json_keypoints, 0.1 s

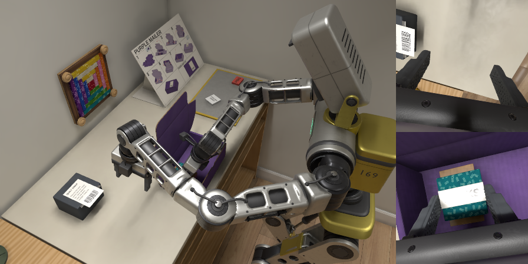R 504 84 47, 47 -4 -88, -9 -100 0, 63. L 586 292 202, 14 -1 -99, -99 9 -14, 90. Base. Camera 178 819 1010, 25 -68 -69, -94 -34 0
{"right": {"points": [447.3, 88.8, 153.0, 507.8, 125.2, 47.5, 500.1, 42.3, 47.3]}, "left": {"points": [568.7, 293.7, 321.2, 531.5, 296.9, 194.6, 639.6, 287.0, 210.1]}, "base": [0.0, 0.0, 0.000]}

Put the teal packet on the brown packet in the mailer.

{"right": {"points": [447.6, 87.8, 155.8, 508.6, 130.0, 50.3, 499.8, 35.7, 50.0]}, "left": {"points": [569.3, 294.1, 320.8, 531.9, 297.3, 194.3, 640.1, 287.4, 209.6]}, "base": [0.1, 0.2, 0.000]}
